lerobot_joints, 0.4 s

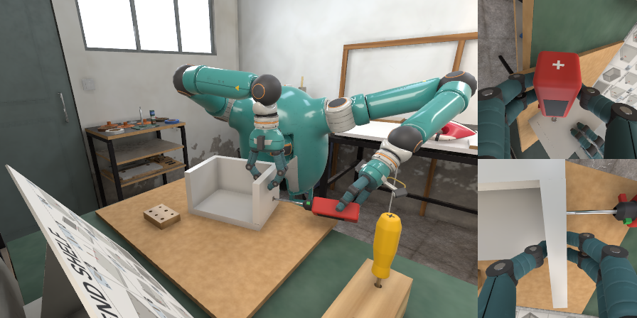R joints 138 30 -91 80 116 -82 -11, 482 79 118, 0 1 -100, 6 100 1, 11, tips 0 -15 145, 12 14 146, -12 14 146. L joints 94 115 -84 132 -66 21 7, 465 268 66, 51 -55 -67, 76 -8 65, 35, tips 0 26 145, 12 -27 146, -12 -27 146. Torso joints 392. Base. Camera 1070 254 391, -87 -37 -32, -39 92 -3
{"right_j1.pos": 137.7, "right_j2.pos": 30.2, "right_j3.pos": -91.0, "right_j4.pos": 79.5, "right_j5.pos": 115.6, "right_j6.pos": -82.4, "right_j7.pos": -11.4, "right_grip.pos": 9, "right_thumb_x.pos": 0.0, "right_thumb_y.pos": -14.5, "right_thumb_z.pos": 144.8, "right_index_x.pos": 11.5, "right_index_y.pos": 14.0, "right_index_z.pos": 145.6, "right_middle_x.pos": -11.5, "right_middle_y.pos": 13.8, "right_middle_z.pos": 145.9, "left_j1.pos": 94.0, "left_j2.pos": 114.8, "left_j3.pos": -83.6, "left_j4.pos": 131.6, "left_j5.pos": -66.1, "left_j6.pos": 20.8, "left_j7.pos": 6.6, "left_grip.pos": 28, "left_thumb_x.pos": 0.0, "left_thumb_y.pos": 25.6, "left_thumb_z.pos": 144.5, "left_index_x.pos": 11.5, "left_index_y.pos": -26.9, "left_index_z.pos": 146.0, "left_middle_x.pos": -11.5, "left_middle_y.pos": -27.1, "left_middle_z.pos": 146.2, "t1.pos": 391.6, "forward.pos": 0.0, "left.pos": 0.0, "turn_left.pos": 0.0}

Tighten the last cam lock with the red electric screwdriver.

{"right_j1.pos": 136.9, "right_j2.pos": 29.8, "right_j3.pos": -91.6, "right_j4.pos": 79.8, "right_j5.pos": 115.3, "right_j6.pos": -81.7, "right_j7.pos": -11.3, "right_grip.pos": 0, "right_thumb_x.pos": 0.0, "right_thumb_y.pos": 15.5, "right_thumb_z.pos": 127.8, "right_index_x.pos": 11.5, "right_index_y.pos": -8.0, "right_index_z.pos": 135.6, "right_middle_x.pos": -11.5, "right_middle_y.pos": -9.7, "right_middle_z.pos": 134.8, "left_j1.pos": 93.7, "left_j2.pos": 114.0, "left_j3.pos": -82.8, "left_j4.pos": 132.1, "left_j5.pos": -68.6, "left_j6.pos": 20.6, "left_j7.pos": 9.8, "left_grip.pos": 16, "left_thumb_x.pos": 0.0, "left_thumb_y.pos": -4.6, "left_thumb_z.pos": 131.0, "left_index_x.pos": 11.5, "left_index_y.pos": -1.0, "left_index_z.pos": 137.1, "left_middle_x.pos": -11.5, "left_middle_y.pos": -0.1, "left_middle_z.pos": 136.2, "t1.pos": 391.1, "forward.pos": 0.0, "left.pos": -0.3, "turn_left.pos": 0.0}
